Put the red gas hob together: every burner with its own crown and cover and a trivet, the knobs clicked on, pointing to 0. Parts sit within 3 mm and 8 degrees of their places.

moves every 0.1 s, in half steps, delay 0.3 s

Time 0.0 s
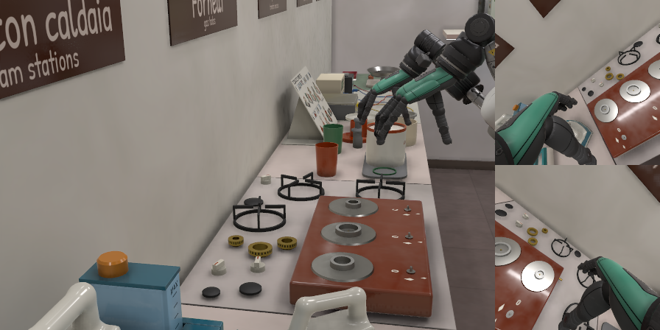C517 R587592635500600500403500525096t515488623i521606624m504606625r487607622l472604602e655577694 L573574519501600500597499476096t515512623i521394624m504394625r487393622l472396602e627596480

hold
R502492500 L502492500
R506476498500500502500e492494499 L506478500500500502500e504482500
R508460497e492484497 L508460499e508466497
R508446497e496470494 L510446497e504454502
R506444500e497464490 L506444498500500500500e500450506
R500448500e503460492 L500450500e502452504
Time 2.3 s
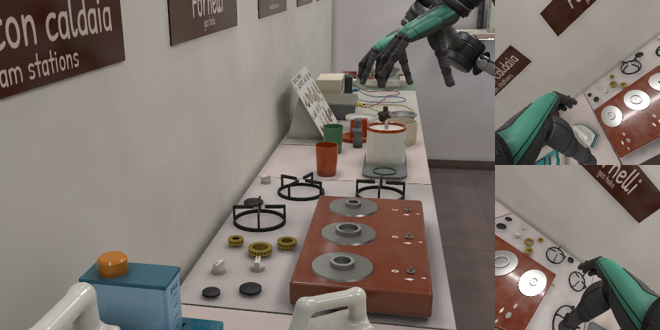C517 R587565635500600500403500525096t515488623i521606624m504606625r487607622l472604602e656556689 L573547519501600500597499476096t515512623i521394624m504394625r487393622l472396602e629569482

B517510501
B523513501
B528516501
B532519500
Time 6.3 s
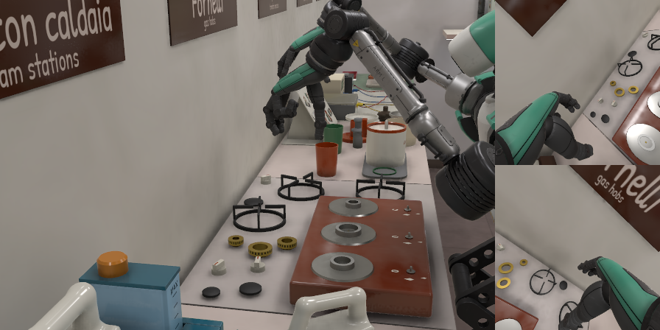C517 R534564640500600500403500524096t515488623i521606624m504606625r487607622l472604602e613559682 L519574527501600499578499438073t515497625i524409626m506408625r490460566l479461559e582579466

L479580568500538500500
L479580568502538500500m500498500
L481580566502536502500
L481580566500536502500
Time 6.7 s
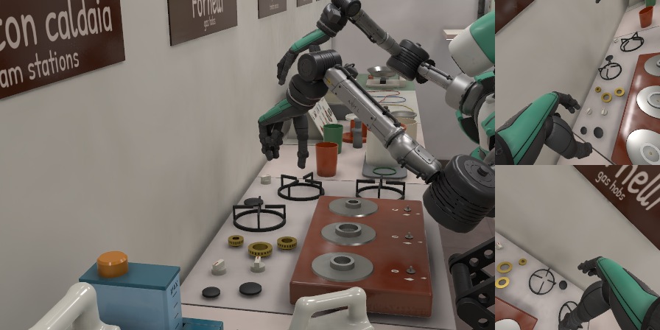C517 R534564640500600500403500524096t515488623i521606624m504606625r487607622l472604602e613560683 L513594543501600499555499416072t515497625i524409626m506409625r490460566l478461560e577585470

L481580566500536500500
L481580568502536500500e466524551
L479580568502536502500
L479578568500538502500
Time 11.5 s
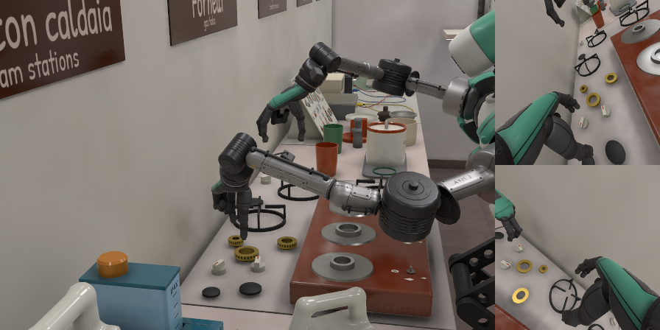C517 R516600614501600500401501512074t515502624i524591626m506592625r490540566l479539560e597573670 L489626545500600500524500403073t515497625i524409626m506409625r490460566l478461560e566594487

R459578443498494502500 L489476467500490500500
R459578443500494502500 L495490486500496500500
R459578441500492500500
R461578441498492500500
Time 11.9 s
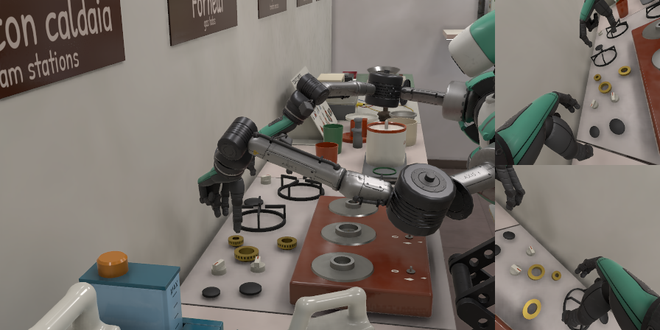C517 R507617601500600500400500506074t515502624i524591626m506592625r490540566l479539560e590580660 L484616530500600500540500409073t515497625i524409626m506409625r490460566l478461560e567590483

R461580445498492502500
R466582451500494502500
R473576462500496502500
R484558479
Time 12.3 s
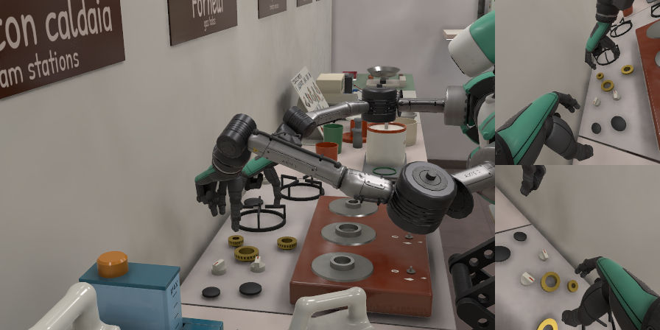C517 R499635588501600500400501501074t515502624i524591626m506592625r490540566l479539560e585588645 L484615529500600500541500409073t515497625i524409626m506409625r490460566l478461560e567590483

R494536495
R500514500
hold
hold
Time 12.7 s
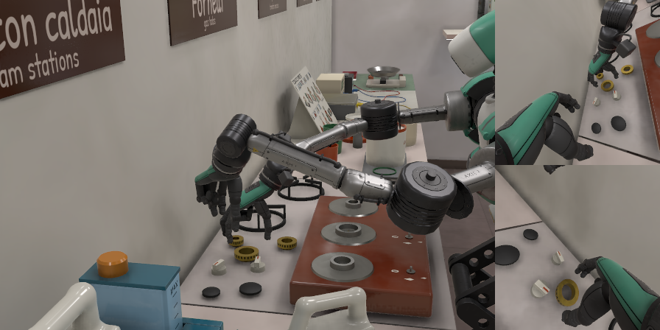C517 R494650581501600500400501498074t515502624i524591626m506592625r490540566l479539560e584594636 L484615529500600500541500409073t515497625i524409626m506409625r490460566l478461560e567590483

hold
R500500500
R500500500500498500500
hold
hold
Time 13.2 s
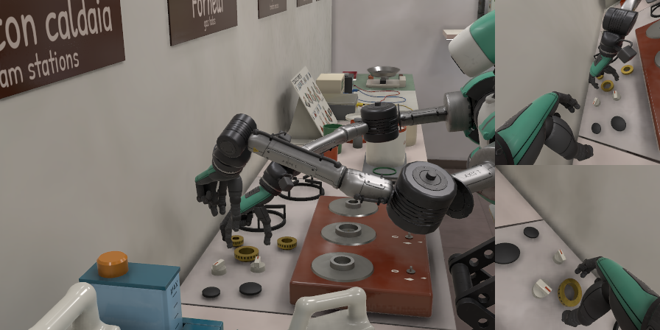C517 R494650581500600500400500498074t515502624i524591626m506592625r490540566l479539560e584594636 L484615529500600500541500409073t515497625i524409626m506409625r490460566l478461560e567590483

R498504502
R496512506
R495522506
R495530506
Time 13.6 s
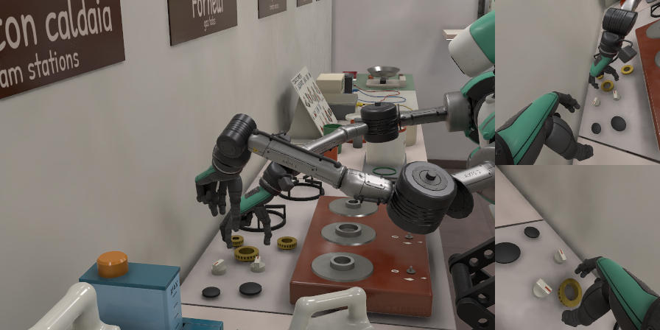C517 R494651581500600500400500497074t515502624i524591626m506592625r490540566l479539560e584594636 L484615529500600500541500409073t515497625i524409626m506409625r490460566l478461560e567590483

R496528502
R498518502
hold
R502502500
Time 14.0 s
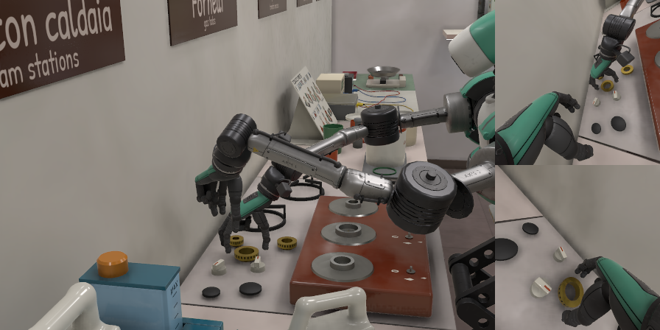C517 R493656582500600500400500497074t515502624i524591626m506592625r490540566l479539560e584597635 L484615529500600500541500409073t515497625i524409626m506409625r490460566l478461560e567590483

hold
hold
Rt500503500i500498500m500497500
R500498500t500506500i500496500m500495500
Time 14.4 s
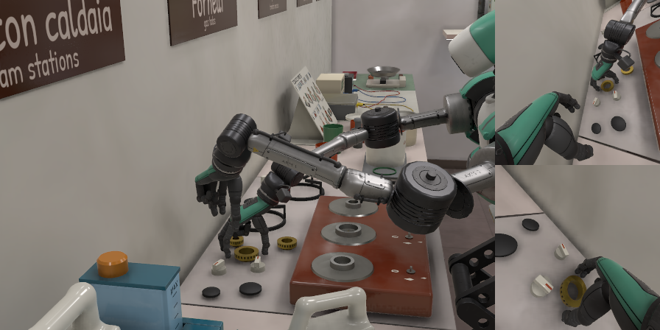C517 R493658582500600500400500497074t515502624i524591626m506592625r490540566l479539560e584597635 L484615529500600500541500409073t515497625i524409626m506409625r490460566l478461560e567590483

Ri500496500
Rt500505500i500496500m500495500
Rt500505500i500495500m500495500
Rt500505500m500495500
Rt500505500i500495500m500495500
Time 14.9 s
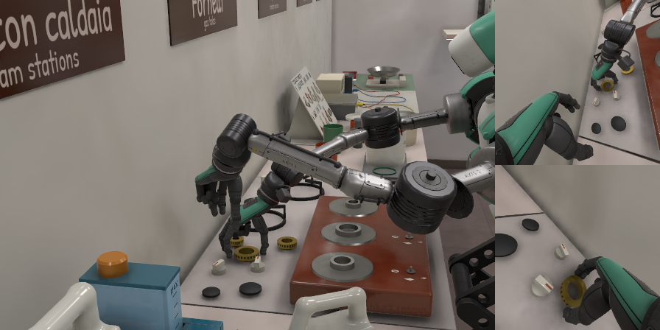C517 R493658582500600500400500497063t515508624i524587625m506586625r490540566l479539560e584597635 L484615529500600500541500409073t515497625i524409626m506409625r490460566l478461560e567590483

Rt500504500i500495500m500495500
Rt500499500i500495500m501500500
Rt500503500i500499500m500499500
Rt500511499i499497500m500496499r500500498l500500498
Rt501519498i499494499m500492498r500500497
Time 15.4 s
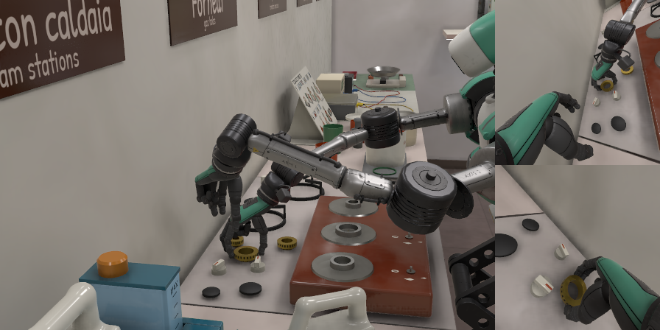C517 R493658582500600500400500497055t515511624i524582626m506581626r490540566l479539560e584597635 L484615529500600500541500409073t515497625i524409626m506409625r490460566l478461560e567590483

R502496500t501519498i499493499m500491498l501500497
R502484500t501519498i499491499m500490498r500500497l501501497
R508468501r500500497
R532450499l500500498
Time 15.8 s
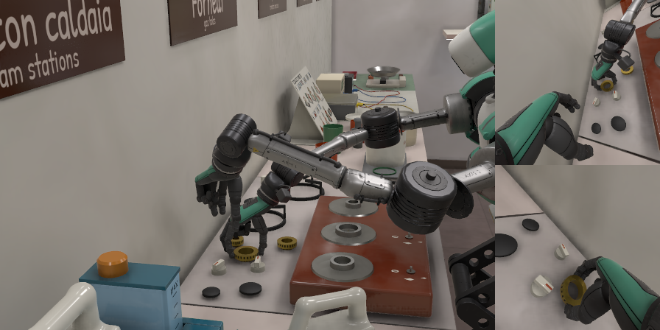C517 R493658582500600500400500497053t515513624i524581625m506581625r490540563l479539557e584597635 L484615529500600500541500409073t515497625i524409626m506409625r490460566l478461560e567590483

R558436497r500500497l500500498
R578440496
R590452495r500501497l500501498
R596462496
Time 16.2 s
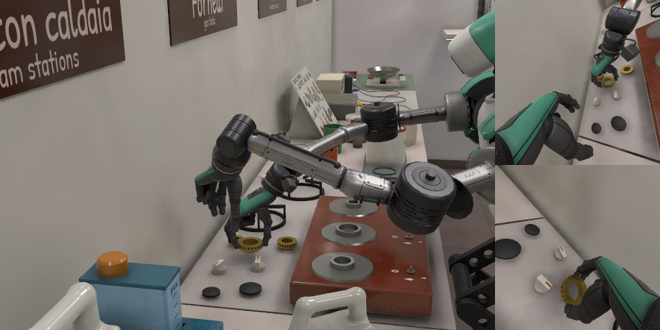C517 R499648582500600500400500497053t515513624i524581625m506581625r490540560l479540555e585592643 L484615529500600500541500409073t515497625i524409626m506409625r490460566l478461560e567590483

R598466496
R600470496r499501499l500501498
R600470494
R600470494
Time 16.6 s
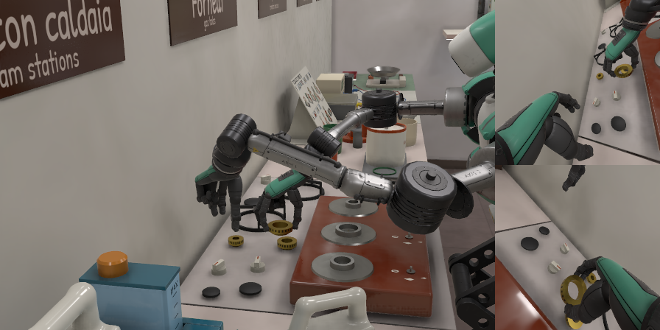C517 R519639581499600500400499497053t515513624i524581625m506581625r491541558l479541553e588587656 L484615529500600500541500409073t515497625i524409626m506409625r490460566l478461560e567590484

R600474494r500501499e512494525
R598484494
R590496495
R560510497
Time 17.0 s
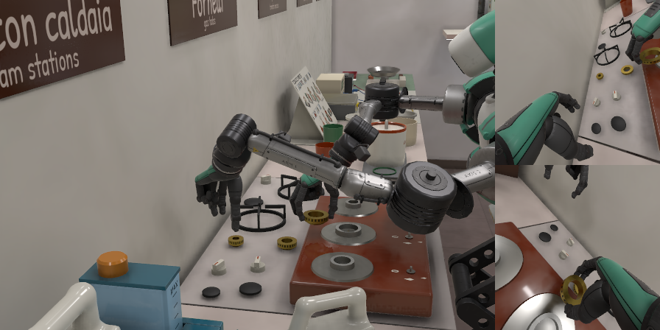C517 R540633580499600500400499497053t515513624i524581625m506581625r490542557l478541551e591584663 L484615529500600500541500409073t515497625i524409626m506409625r490460566l478461560e567590483

R528524500
R510520499
R502506498500500498500
R500500498
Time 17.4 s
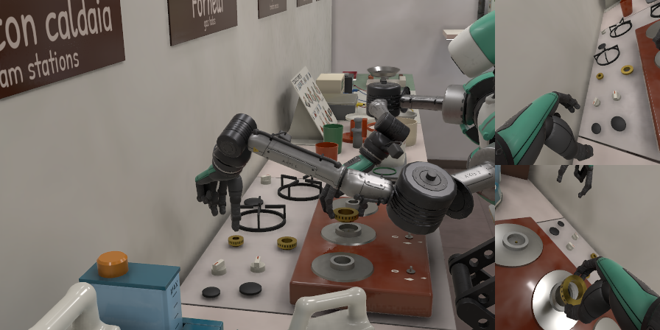C517 R553635580499600500400499497053t515513624i524581625m506581625r490542556l478541551e593585665 L484615529500600500541500409073t515497625i524409626m506409625r490460566l478461560e567590483

hold
hold
hold
hold
R502502498
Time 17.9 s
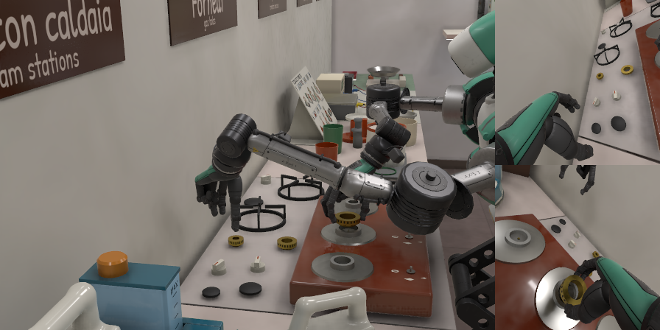C517 R553636580500600500400500497053t515513624i524581625m506581625r490542556l478541551e592586665 L484615529500600500541500409073t515497625i524409626m506409625r490460566l478461560e567590483

R504504498
R504510498
R502516500
R500518500
R500514500
R500510502
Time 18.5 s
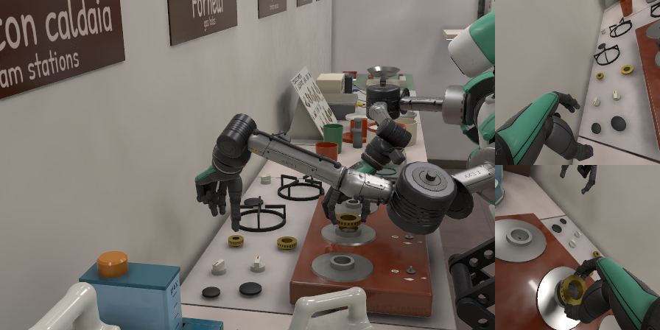C517 R554638579500600500400500497053t515513624i524581625m506581625r490542556l478541551e592587665 L484615529500600500541500409073t515497625i524409626m506409625r490460566l478461560e567590483

hold
hold
hold
hold
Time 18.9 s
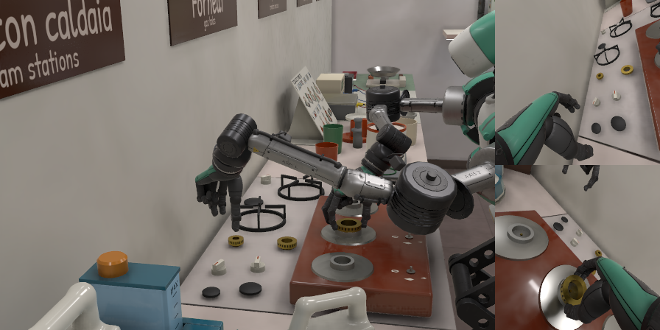C517 R554640579500600500400500497053t516513625i524581625m506581625r490542556l478541551e592588665 L484615529500600500541500409073t515497625i524409626m506409625r490460566l478461560e567590483

Rt499518497i500491499r500501499
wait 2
Rt500509499i499496500m500495499 L501506518t500496500i500505500m500505500
R500500500t501500500i499500500m500499500r500499500 L501516540t500491500i500510500
R500498502t501499500i499501500m500501500 L501528566t500491500i500504500m500505500
R500494502t501499500i500502500m500502500 L503538588t500497500i500504500m500505500
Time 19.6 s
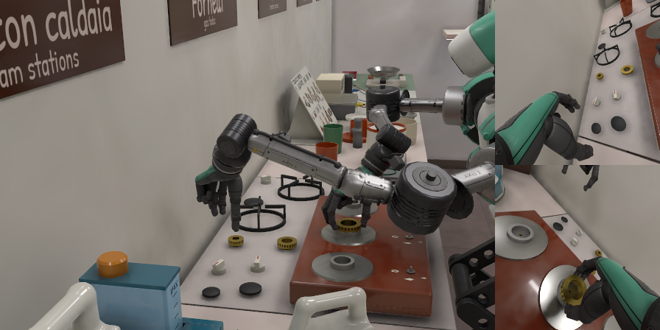C517 R554640579500600500400500497053t515513624i524581625m506581625r490543556l478541551e592588665 L484615529500600500541500409073t515497625i524409626m506409625r490460566l478461560e567590484

R500482502t500499500i500503500m500502500 L506542602t500498500i500502500m500505500e485514533
R499466508500502500500t500498500i500503500m500503500 L506542602t500498500i500502500m500502500l501500499e483512539
R491454535500508500500t500492500i500507500m500507500r500498502l500499501 L504542602t500484498i500508499m500506499r500500498l501500498e484514545
R483452566500516500500t500493500m500506500r500499506l500498505 L504544602t500499500i500501500m500501500r500501500l501500500
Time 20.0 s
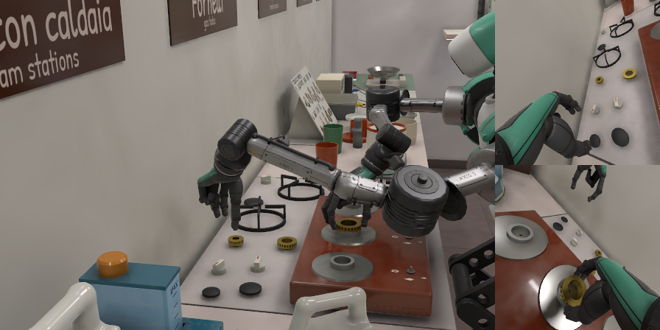C517 R554639579500600500400500497057t516511624i524583625m506583625r490542556l478541551e592587665 L484622545500600500541500409059t515490625i524416626m506416625r490460566l478461560e564594490

R477458586500520500500i500504500r500499505l500499504 L504544604500498500500t500491499i500505500m500506500r500500499l500500499
R474466594500522500500l500499503 L504542604t500507500i500497500m500499500r500500501l500500501
R472472599500524500500r500500502l501499505 L504542602m500499500
R472474599502524500500t499500500r500500502 L504544600
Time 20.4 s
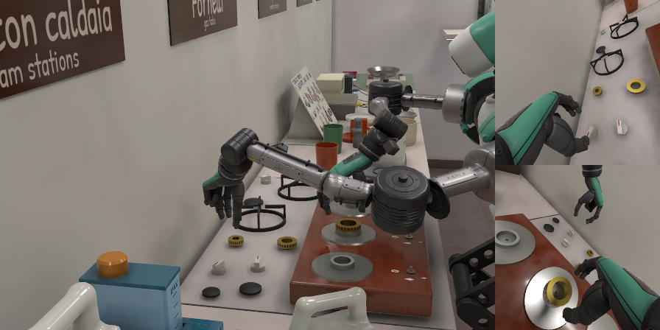C517 R550629591500600500400500507071t516504624i524590625m506589625r490541560l478540554e597583673 L485633570500600500541500409047t515483624i524421625m506420625r490460565l479461559e560597501

R472476599502524500500 L506552596
R474478598500522500500r500500502 L505558586
R472476599500522500500r500500502 L502552554
R472474597502524500500 L502540524e502510524
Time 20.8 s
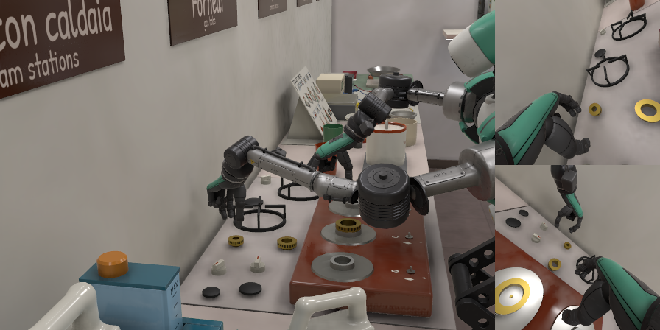C517 R545624610500600500403500523071t515503624i524590625m506590625r490541563l479539559e607581683 L485641589500600500542500409053t515487624i524419625m506419625r490460566l479461560e558600517

R474474594502524500500r500500502 L500524504e502502506
R474476596502524500500 L500508500502500500500e500500502
R472478599500524500500
R472478599500522500500
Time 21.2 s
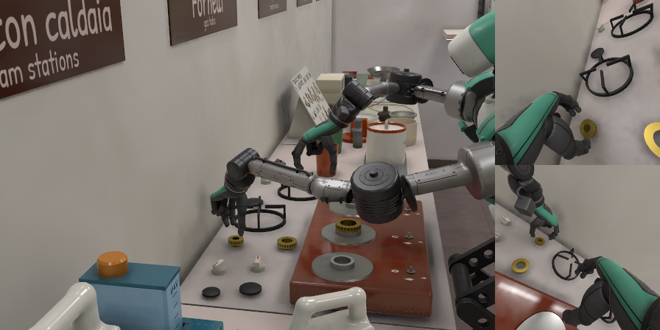C517 R538618634500600500409500541071t515503624i524590625m506590625r490541565l479539559e615579689 L486652599500600499542500409053t515487624i524419625m506419625r490460566l479461560e559602525

R472478597502522502500
R475484590502522502500
R483500566500516500500
R491514537500510500500
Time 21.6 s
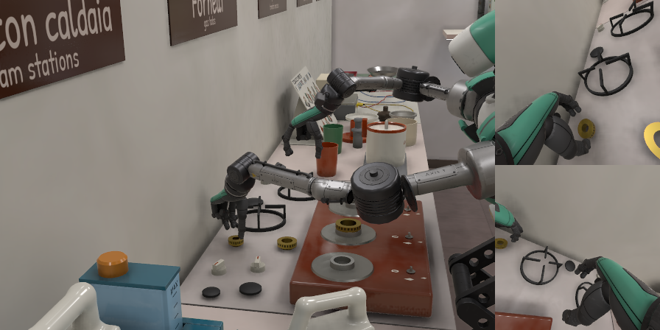C517 R533614653501600499416501554071t515503624i524590625m506590625r490541566l479539559e620579692 L486652599500600500542500409053t515487624i524419625m506419625r490460566l479461560e559602525

R495514514
hold
hold
R502500500
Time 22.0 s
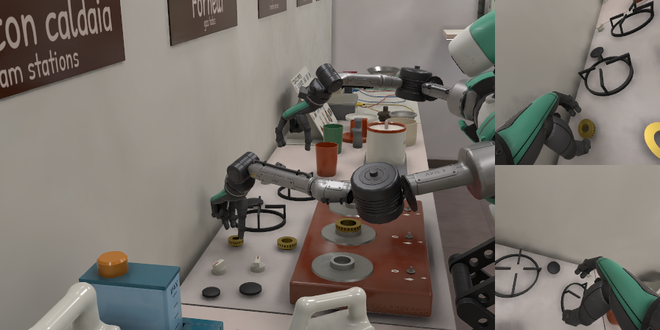C517 R529615665500600500422501563071t515503624i524590625m506590625r490541566l479539559e621579693 L486652599500600500542500409053t515487624i524419625m506419625r490460566l479461560e559602525

R502500500 L502500500
L502506500
L502512498
L500522498
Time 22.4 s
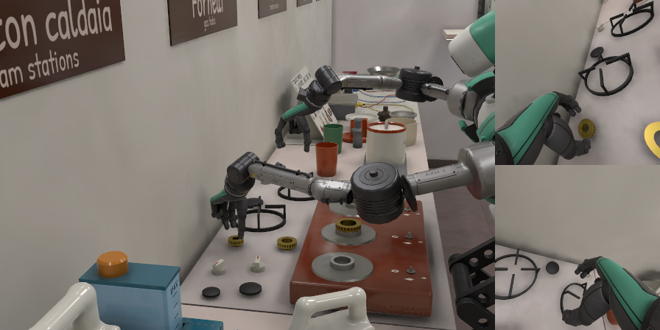C517 R529615665500600500422500563071t515503624i524590625m506590625r490541566l479539559e621579693 L486652599500600500542500409053t515487624i524419625m506419625r490460566l479461560e559602525

L500528500
L502524500
L502514500
L500506500
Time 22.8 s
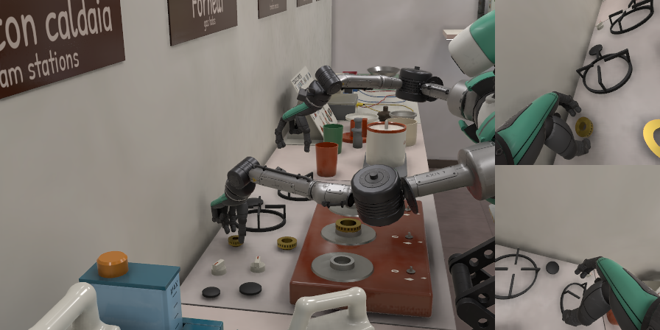C517 R529615665500600500422500563071t515503624i524590625m506590625r490541566l479539559e621579693 L486657599500600500542500409053t515487624i524419625m506419625r490460566l479461560e559604525

L500502500
hold
hold
Lt500497500i500503500m500502500
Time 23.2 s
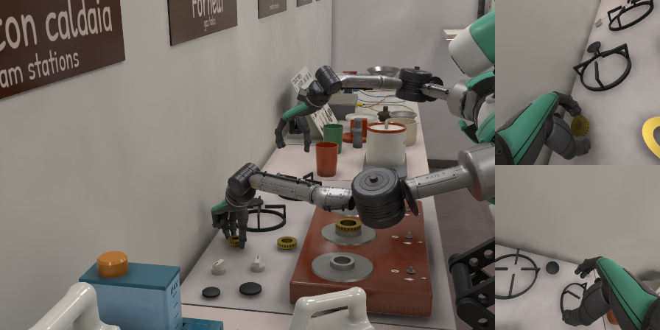C517 R529615665500600500422500563071t515503624i524590625m506590625r490541566l479539559e621579693 L486659599500600500542500409053t515487624i524419625m506419625r490460566l479461560e559605525

Lt500494500i500505500m500505500
Li500505500
Lt500495500i500505500m500504500
Lt500496500i500505500m500504500
Lm500504500
Lt500497500i500505500m500504500
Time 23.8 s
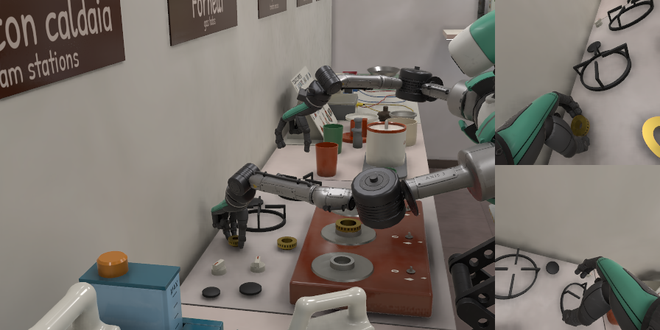C517 R529615665500600500422500563071t515503624i524590625m506590625r490541566l479539559e621579693 L486659599500600500542500409041t515481624i524425625m506424625r490460566l479461560e560605525

Lt500497500i500504500m500504500
Lt500501500i500505500m500504500
Lt500499500i500501500m500500501
Lt500492499i500502499m500502499r500500499l500500499
Lt501484497i499504499m500504498r500500497l500500497
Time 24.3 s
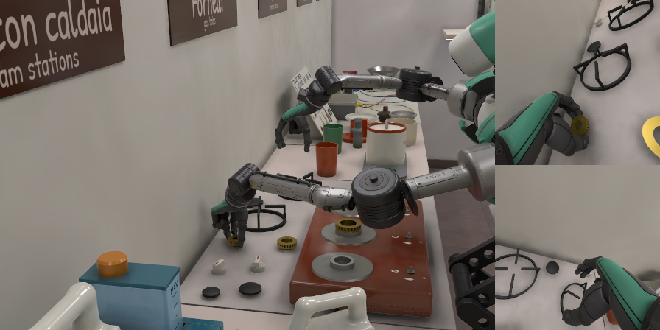C517 R529615665500600500422500563071t515503624i524590625m506590625r490541566l479539559e621579693 L486659599500600500542500409035t515480624i524430625m506429625r490460566l479461560e559605525

L502496500t501482496i499507498m500507497l501500497
L506482502500502500500i499508498r500500497
L516466505500506500500i499510498m500509498r500500497l501499497
L547456512500516500500
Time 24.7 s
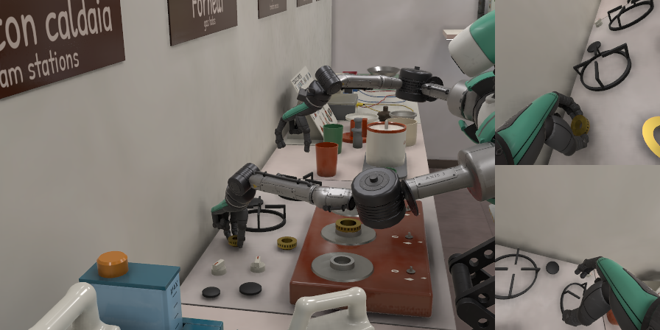C517 R529615665500600500422500563071t515503624i524590625m506590625r490541566l479539559e621579693 L486658599500600500541500409033t515477624i524430625m506429625r490460563l479461557e559605525

L578454518500526500500r500500497
L594460520500532500500t502484496r500500497l500500498
L600466524500534500500e501498466
L602468526500534500500e500496474
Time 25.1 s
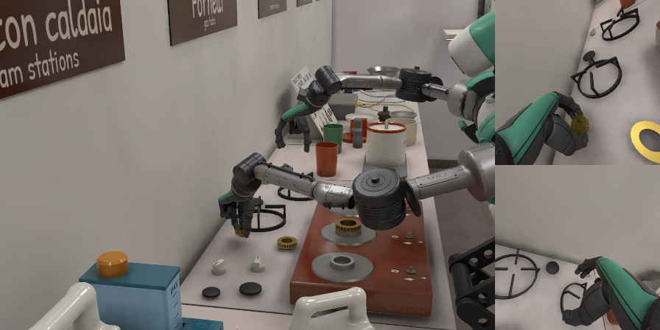C517 R529615665500600500422500563071t515503624i524590625m506590625r490541566l479539559e621579693 L495651602500600500531500405033t515478624i524430625m506430625r490460561l479460555e559605519

L602468524500536498500r500499498l500499498e501498482
L604470524500536498500e501500492
L604470526500536498500e500498498
L602470524500536500500r499499499l500499499
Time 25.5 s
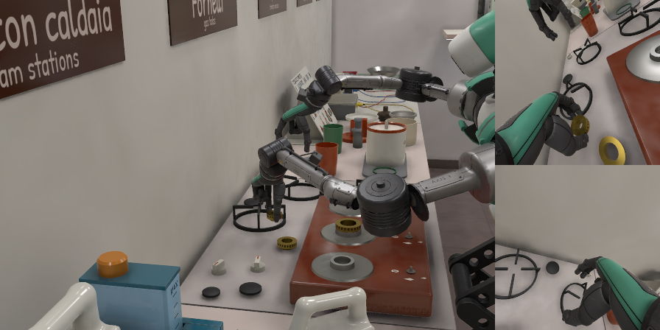C517 R529615665500600500422500563071t515503624i524590625m506590625r490541566l479539559e621580693 L517644607499600500506500400033t516478624i524430625m506430625r490460558l479460553e560604513

L602472524500534500500
L602470526500534498500
L604472526500536498500r500498499
L602480526500536498500
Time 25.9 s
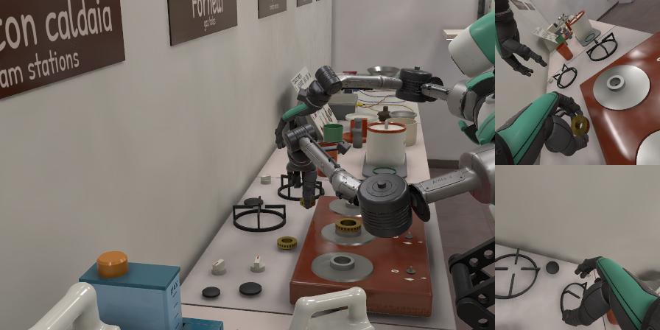C517 R529615665500600500422500563071t515503624i524590625m506590625r490541566l479539559e621580693 L541637613499600500478500403033t516478624i524430625m506430625r490459556l478458551e560604513

L594492522500532500500e498498528
L563510515500520500500
L529524508500510498500
L508520501
